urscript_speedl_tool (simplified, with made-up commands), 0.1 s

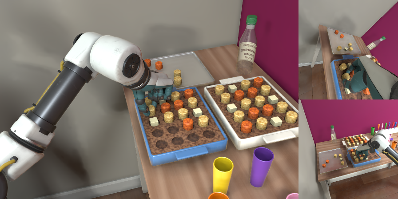R -31 439 529, 0 100 -1, 55 0 84, 8, tips 15 30 124, 16 63 125, 7 45 63, -10 43 56, -22 41 51. Base. Camera 487, -5 61 79, 100 8 0

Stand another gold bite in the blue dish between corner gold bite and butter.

speedl(in_tool([0.000, 0.000, 0.000, 0.04, 0.09, 0.00]), a=5)
rq_move(255)
set_thumb([0.003, -0.035, 0.016])
set_index([-0.013, 0.049, 0.020])
set_middle([0.000, 0.000, 0.000])
set_ring([0.000, 0.000, 0.000])
set_little([0.000, 0.000, 0.000])
set_base([0.000, 0.000, 0.00])
